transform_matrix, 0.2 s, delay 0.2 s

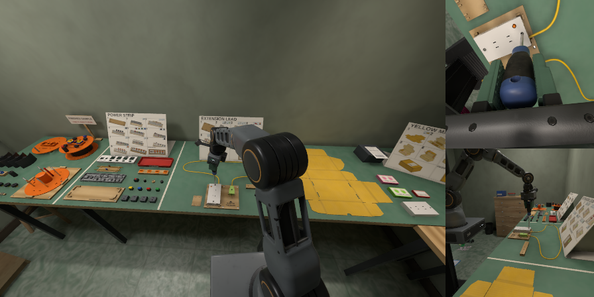R 527 175 202, 5 17 -98, 94 -33 0, 31. Base. Camera 24 162 745, 75 -4 -65, -6 -100 0
matrix: 0.323 0.945 0.055 0.527 0.930 -0.328 0.166 0.175 0.175 -0.003 -0.985 0.202; gripper: 0.031
base: 0.000 0.000 0.000

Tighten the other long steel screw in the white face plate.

matrix: -0.194 0.980 -0.036 0.529 0.966 0.197 0.169 0.176 0.173 -0.002 -0.985 0.208; gripper: 0.022
